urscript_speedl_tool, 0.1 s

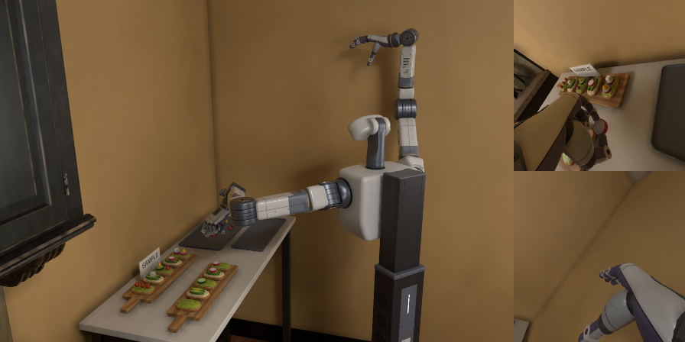R 479 3 2111, -60 72 35, -61 -69 40, 96, tips 15 -12 123, 21 106 124, 4 106 125, -13 107 122, -28 104 102. L -208 770 1824, -1 100 0, 88 1 48, 13, tips 18 -27 106, 18 -65 108, 7 -45 64, -10 -42 57, -22 -41 52. Base. Camera 871, -1 25 97, 100 2 0

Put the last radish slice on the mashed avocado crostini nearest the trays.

speedl(in_tool([0.000, 0.000, 0.000, 0.00, 0.00, 0.00]), a=5) # right
rq_move(0) # right
set_thumb([0.000, 0.000, 0.000]) # right
set_index([0.000, 0.000, 0.000]) # right
set_middle([0.000, 0.000, 0.000]) # right
set_ring([0.000, 0.000, 0.000]) # right
set_little([0.000, 0.000, 0.000]) # right
speedl(in_tool([-0.256, -0.066, 0.024, -0.01, 0.01, -0.62]), a=5) # left
rq_move(255) # left
set_thumb([0.000, 0.000, 0.000]) # left
set_index([0.000, 0.000, 0.000]) # left
set_middle([0.000, 0.000, 0.000]) # left
set_ring([0.000, 0.000, 0.000]) # left
set_little([0.000, 0.000, 0.000]) # left
set_base([0.000, 0.000, 0.00])
